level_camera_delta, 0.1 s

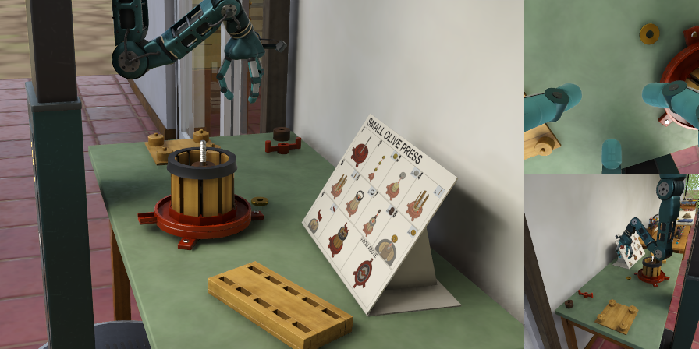R -30 467 1834, 4 100 -3, -57 0 -82, 59, tips 0 -38 152, 33 19 153, -33 19 152. Base. Camera 723, 1 35 94, 100 -3 0

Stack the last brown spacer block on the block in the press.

R515505551501486498499t500500500i499500500m500500500 B500500500
